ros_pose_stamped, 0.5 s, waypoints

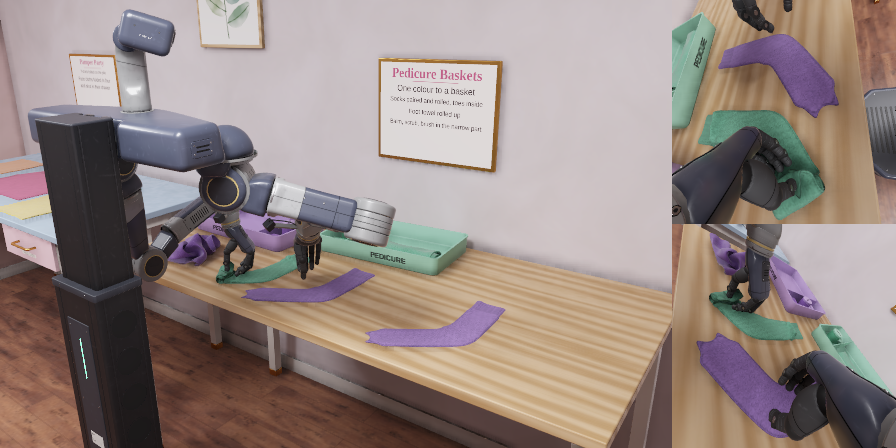R 427 -100 87, 0 1 -100, 71 70 1, 35, tips 15 22 124, 21 72 125, 4 71 125, -12 71 121, -28 74 109. L 411 166 31, -26 31 -91, -54 74 40, 17, tips 15 -31 124, 21 -63 125, 4 -63 125, -13 -63 122, -28 -65 110. Base. Camera -740 -1130 751, 75 58 -32, 61 -79 -2
right_pose: {position: {x: 0.4269, y: -0.0996, z: 0.0868}, orientation: {x: -0.384, y: -0.923, z: -0.003, w: 0.001}}
right_gripper: {position: 0.0345}
right_thumb: {thumb_x: 0.0151, thumb_y: 0.0220, thumb_z: 0.1241}
right_index: {index_x: 0.0209, index_y: 0.0718, index_z: 0.1249}
right_middle: {middle_x: 0.0039, middle_y: 0.0713, middle_z: 0.1251}
right_ring: {ring_x: -0.0122, ring_y: 0.0714, ring_z: 0.1212}
right_little: {little_x: -0.0276, little_y: 0.0743, little_z: 0.1091}
left_pose: {position: {x: 0.4106, y: 0.1665, z: 0.0311}, orientation: {x: 0.306, y: -0.929, z: -0.191, w: 0.079}}
left_gripper: {position: 0.0169}
left_thumb: {thumb_x: 0.0149, thumb_y: -0.0309, thumb_z: 0.1240}
left_index: {index_x: 0.0210, index_y: -0.0628, index_z: 0.1253}
left_middle: {middle_x: 0.0040, middle_y: -0.0628, middle_z: 0.1251}
left_ring: {ring_x: -0.0129, ring_y: -0.0633, ring_z: 0.1219}
left_little: {little_x: -0.0276, little_y: -0.0652, little_z: 0.1095}
base: {forward: 0.0000, left: 0.0000, turn_left: 0.000}

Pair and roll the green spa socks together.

right_pose: {position: {x: 0.4270, y: -0.0993, z: 0.0868}, orientation: {x: -0.384, y: -0.923, z: -0.003, w: 0.001}}
right_gripper: {position: 0.0356}
right_thumb: {thumb_x: 0.0151, thumb_y: 0.0221, thumb_z: 0.1241}
right_index: {index_x: 0.0214, index_y: 0.0727, index_z: 0.1245}
right_middle: {middle_x: 0.0038, middle_y: 0.0721, middle_z: 0.1249}
right_ring: {ring_x: -0.0122, ring_y: 0.0715, ring_z: 0.1211}
left_pose: {position: {x: 0.4253, y: 0.1483, z: 0.0335}, orientation: {x: 0.305, y: -0.949, z: -0.068, w: 0.041}}
left_gripper: {position: 0.0254}
left_thumb: {thumb_x: 0.0149, thumb_y: -0.0267, thumb_z: 0.1239}
left_index: {index_x: 0.0210, index_y: -0.0671, index_z: 0.1253}
left_middle: {middle_x: 0.0040, middle_y: -0.0671, middle_z: 0.1251}
left_ring: {ring_x: -0.0129, ring_y: -0.0674, ring_z: 0.1219}
left_little: {little_x: -0.0271, little_y: -0.0698, little_z: 0.1095}
